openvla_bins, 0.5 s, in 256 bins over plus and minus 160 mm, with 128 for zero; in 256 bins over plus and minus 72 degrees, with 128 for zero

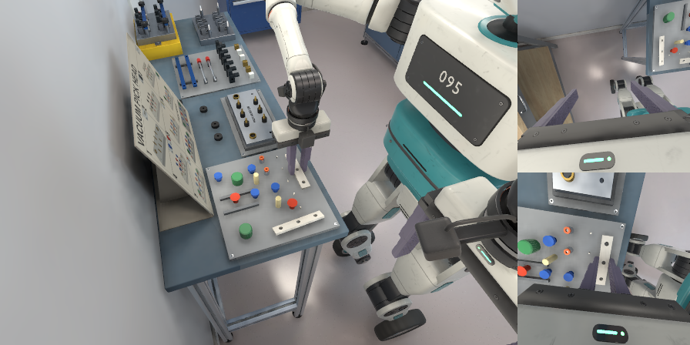R 104 -13 824, 4 62 78, 96 -25 15, 23. L 220 157 381, 4 62 78, -30 -74 60, 128. Base. Camera 653, -4 -62 -78

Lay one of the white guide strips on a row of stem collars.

118 89 98 128 128 128 31 128 128 128 128 128 128 255 128 128 128
